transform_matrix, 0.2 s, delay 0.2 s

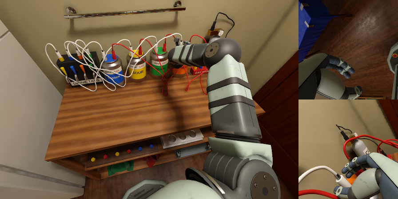R 676 -543 231, 96 -25 -8, -26 -96 -5, 26, tips 13 19 104, 20 58 105, 6 58 105, -8 34 55. L 120 437 252, -32 -70 -63, 40 -71 58, 26, tips 13 -20 104, 20 -59 105, 5 -59 105, -8 -34 56. Base. Head -27 50. Camera 122 -36 583, 57 -30 -77, -46 -89 0
right matrix: 0.067 -0.258 0.964 0.676 -0.064 -0.965 -0.254 -0.543 0.996 -0.045 -0.081 0.231; gripper: 0.026; thumb: 0.013 0.019 0.104; index: 0.020 0.058 0.105; middle: 0.006 0.058 0.105; ring: -0.008 0.034 0.055
left matrix: 0.858 0.402 -0.321 0.120 0.068 -0.708 -0.703 0.437 -0.510 0.581 -0.634 0.252; gripper: 0.026; thumb: 0.013 -0.020 0.104; index: 0.020 -0.059 0.105; middle: 0.005 -0.059 0.105; ring: -0.008 -0.034 0.056
base: 0.000 0.000 0.000
head: -0.480 0.872

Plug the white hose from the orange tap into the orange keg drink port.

right matrix: 0.094 -0.254 0.963 0.676 -0.029 -0.967 -0.252 -0.541 0.995 -0.004 -0.099 0.235; gripper: 0.025; thumb: 0.012 0.021 0.105
left matrix: 0.857 0.402 -0.321 0.120 0.068 -0.707 -0.703 0.438 -0.510 0.581 -0.634 0.252; thumb: 0.013 -0.019 0.104
head: -0.479 0.872
